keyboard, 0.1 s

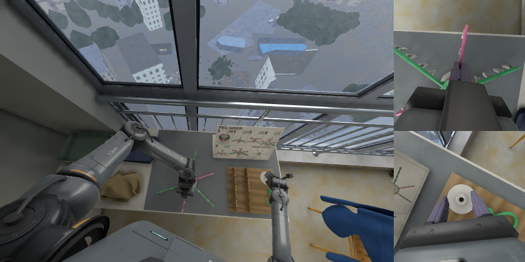R 500 939 58, 35 90 24, 57 0 -82, 52. L -71 898 -51, -9 91 -40, -98 0 21, 5. Base. Head 22 67. Camera 1007, 0 92 39, 100 0 0

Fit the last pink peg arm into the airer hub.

L> f1 s1 x5
